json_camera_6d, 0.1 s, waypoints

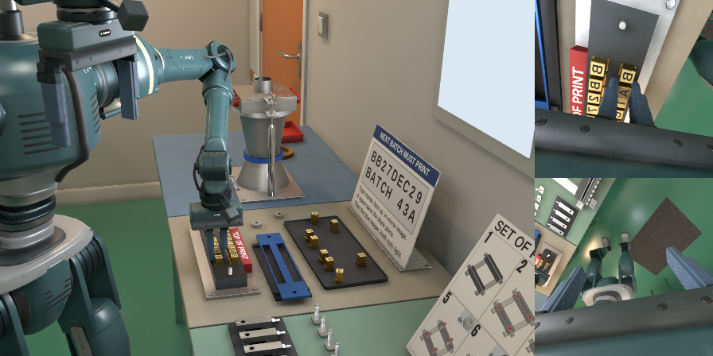R -203 -67 768, 0 93 38, -46 33 -82, 110. L -112 168 1436, 0 92 39, -98 8 -21, 15. Base. Camera 749, 0 -93 -38
{"right": {"position": [-0.203, -0.067, 0.768], "rotation": [0.888, 0.177, -0.424, -0.460, 0.334, -0.823], "gripper": 0.110}, "left": {"position": [-0.112, 0.168, 1.436], "rotation": [0.222, 0.377, -0.899, -0.975, 0.082, -0.206], "gripper": 0.015}, "base": [0.000, 0.000, 0.000]}

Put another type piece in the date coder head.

{"right": {"position": [-0.203, -0.067, 0.768], "rotation": [0.888, 0.177, -0.424, -0.460, 0.334, -0.823], "gripper": 0.110}, "left": {"position": [-0.111, 0.170, 1.436], "rotation": [0.231, 0.376, -0.897, -0.973, 0.086, -0.215], "gripper": 0.000}, "base": [0.001, 0.000, -0.001]}
